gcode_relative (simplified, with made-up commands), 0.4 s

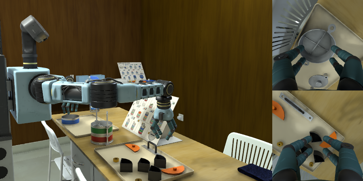R 528 -415 151, 11 8 -99, 57 -82 -1, 26, tips 19 -21 131, 19 21 131, -19 21 131, -19 -22 131. L 386 467 94, 0 0 -100, 84 54 0, 66, tips 19 41 131, 19 -41 131, -19 -41 131, -19 41 131. Base. Camera -167 -1255 524, 54 83 -16, 84 -54 1

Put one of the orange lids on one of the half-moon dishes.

T1 G91 G1 X10.7 Y-46.8 Z-48.9 A0.7 B-1.1 C3.7 S26.7
T2 G91 G1 X0.1 Y-0.3 Z0.1 A0.0 B0.0 C0.0 S66.1
